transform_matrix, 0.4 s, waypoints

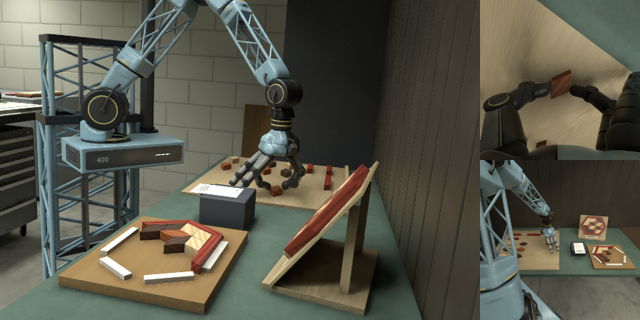R 550 322 27, 0 0 -100, -40 -91 0, 33, tips 0 -30 158, 30 123 159, 0 27 161, -30 124 157. Base. Camera 1388 -508 361, -76 62 -21, 62 78 6
matrix: 0.914 -0.405 0.000 0.550 -0.405 -0.914 -0.002 0.322 0.001 0.002 -1.000 0.027; gripper: 0.033; thumb: 0.000 -0.030 0.158; index: 0.030 0.123 0.159; middle: 0.000 0.027 0.161; ring: -0.030 0.124 0.157
base: 0.000 0.000 0.000

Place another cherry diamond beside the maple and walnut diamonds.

matrix: 0.914 -0.405 0.000 0.550 -0.405 -0.914 -0.002 0.322 0.001 0.001 -1.000 0.027; gripper: 0.011; thumb: 0.000 -0.026 0.157; index: 0.030 0.123 0.158; middle: 0.000 0.020 0.159; ring: -0.030 0.122 0.159
